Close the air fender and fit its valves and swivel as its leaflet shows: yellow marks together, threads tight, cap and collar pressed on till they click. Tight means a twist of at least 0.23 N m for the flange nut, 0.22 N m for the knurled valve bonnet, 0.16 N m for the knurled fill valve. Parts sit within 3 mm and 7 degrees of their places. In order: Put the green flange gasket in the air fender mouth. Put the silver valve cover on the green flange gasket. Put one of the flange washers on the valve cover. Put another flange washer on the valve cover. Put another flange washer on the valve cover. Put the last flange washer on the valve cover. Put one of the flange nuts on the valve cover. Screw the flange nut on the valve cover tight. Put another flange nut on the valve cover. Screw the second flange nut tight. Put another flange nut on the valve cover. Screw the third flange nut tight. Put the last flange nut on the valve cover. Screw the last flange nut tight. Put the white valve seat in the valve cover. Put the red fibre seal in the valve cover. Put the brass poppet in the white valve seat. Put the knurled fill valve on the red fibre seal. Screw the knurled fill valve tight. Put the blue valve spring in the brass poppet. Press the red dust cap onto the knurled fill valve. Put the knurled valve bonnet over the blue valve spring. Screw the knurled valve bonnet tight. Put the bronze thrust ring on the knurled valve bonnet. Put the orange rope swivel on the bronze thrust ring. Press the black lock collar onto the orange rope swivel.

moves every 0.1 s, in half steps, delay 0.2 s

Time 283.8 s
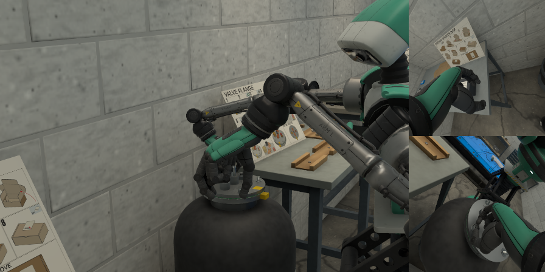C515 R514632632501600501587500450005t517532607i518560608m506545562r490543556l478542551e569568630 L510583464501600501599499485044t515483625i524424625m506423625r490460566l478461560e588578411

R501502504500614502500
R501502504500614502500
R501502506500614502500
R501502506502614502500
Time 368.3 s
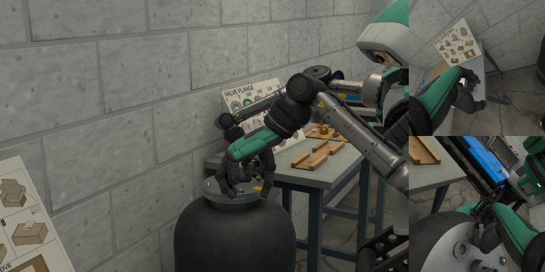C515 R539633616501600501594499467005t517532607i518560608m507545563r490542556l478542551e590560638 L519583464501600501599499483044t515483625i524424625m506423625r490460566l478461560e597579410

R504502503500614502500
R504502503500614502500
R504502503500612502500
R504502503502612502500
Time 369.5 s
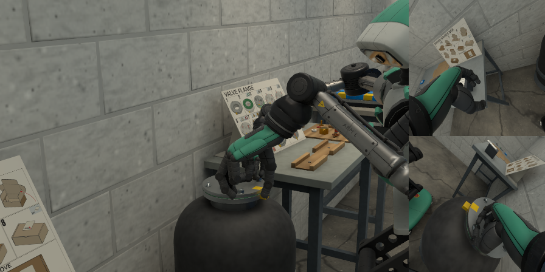C515 R539633617501600499450499413005t517533606i519561608m507545563r490543556l478542551e625560657 L520583464501600501599499483044t515483625i524424625m506423625r490460566l478461560e597579410

R500498500500448500500e458496487
R498496500500424500500t500497500i500502500
R498494500500404500500t500497500i500503500m500500501r500500501
R500494500500394500500t500495501i499504500m500499505r500499502l500499501
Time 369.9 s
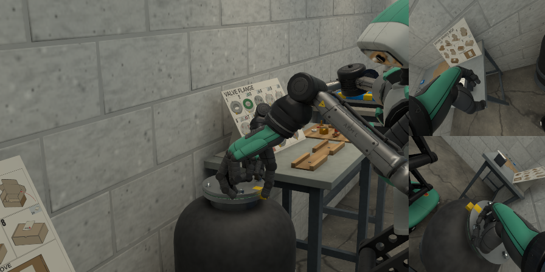C515 R539633617501600499470499405005t517533606i518562608m507545563r490543556l478542551e621561656 L520583464501600501599499483044t515483625i524424625m506423625r490460566l478461560e597579410

R500494500500392500500m500498507r500498506l501498505
R500496498500392500500t500497500m500498507r500499504l500498504
R500498498500394500500m500500506r500499506l501498504
R500498500502394500500r500499505l500499504
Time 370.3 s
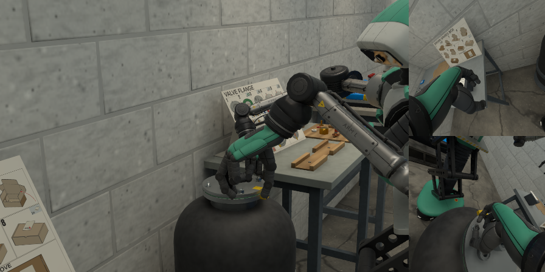C515 R539632617500600500540499408011t517528607i518566608m507544567r490542558l478541552e604562649 L520583464501600501599499483044t515483625i524424625m506423625r490460566l478461560e597578410

R500498500502392500500m500501503l501500504e448486455
R500500500502392500500r500500502
R500500500502392500500r500500501
R500498502502392500500r500500501l500500501
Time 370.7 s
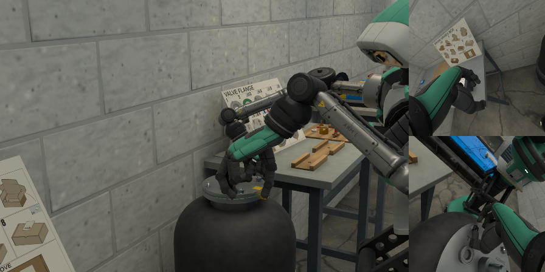C515 R539631617500600499592500461013t517527606i517566608m507544573r490540565l478539558e592561640 L520583464501600501599499483044t515483625i524424625m506423625r490460566l478461560e597579410

R500498502502392500500
R500498502502394500500e504470499
R500500500502394500500
R500500500502392500500
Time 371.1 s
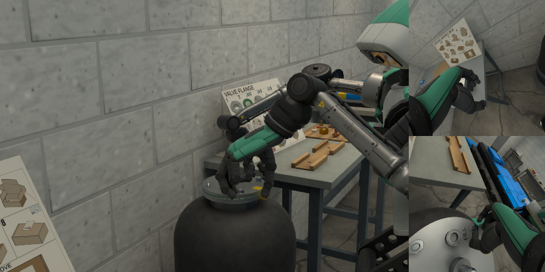C515 R539631617500600500593500536013t517527606i517566608m507544574r490540566l479539560e588558636 L520583464501600501599499483044t515483625i524424625m506423625r490460566l478461560e597579410

R502500502500392500500
R502498502500394500500e537468528
R502498502500396500500
R500498500500394502500
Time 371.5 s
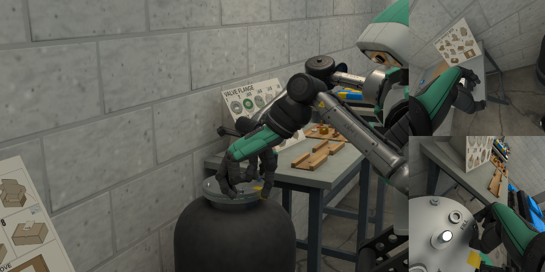C515 R539631617500600501541499591013t517527606i517566608m507544574r490540566l479539560e592552639 L520583464501600501599499483044t515483625i524424625m506423625r490460566l478461560e597579410

R500500500498394500500e573494551
R500500498498394500500e585514556
R502500500500394502500e602534559 Le500502500
R502502500500394502500e611546555
